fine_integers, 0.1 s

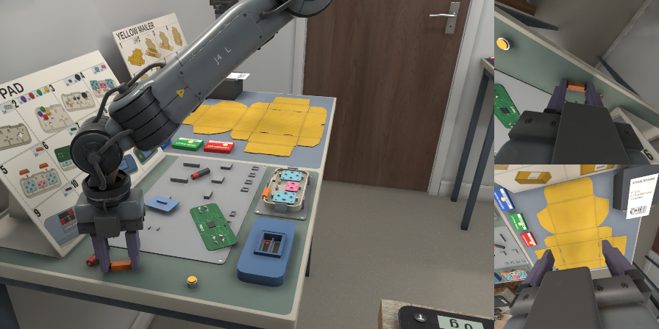R 370 -268 257, 0 0 -100, 0 -100 0, 94. L 341 480 16, 0 0 -100, 93 36 0, 38. Base. Camera 9 964 470, 21 -87 -45, -97 -24 0
36966,-26830,25679,31416,3,1,9400,34100,48022,1630,-17839,-25858,73,3774,0,0,0

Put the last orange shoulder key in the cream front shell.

36990,-26821,25673,31416,2,0,9400,34094,48017,1629,-17831,-25863,73,3174,0,0,0
